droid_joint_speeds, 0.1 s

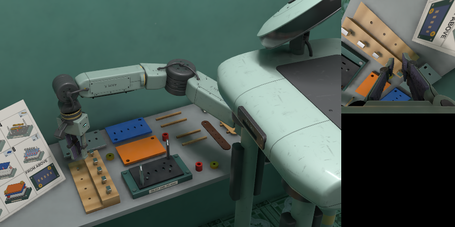R joints -24 101 -87 73 -80 97 -41, 518 531 880, -2 -1 -100, 65 76 -2, 20. Torso joints 594. Base. Camera -632 519 1774, 80 -21 -57, -29 -96 -5

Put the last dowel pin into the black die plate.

[-0.09, -0.16, -0.11, -0.14, -0.13, -0.17, -0.21, 0.83, 0.000, 0.000, 0.000, 0.00]
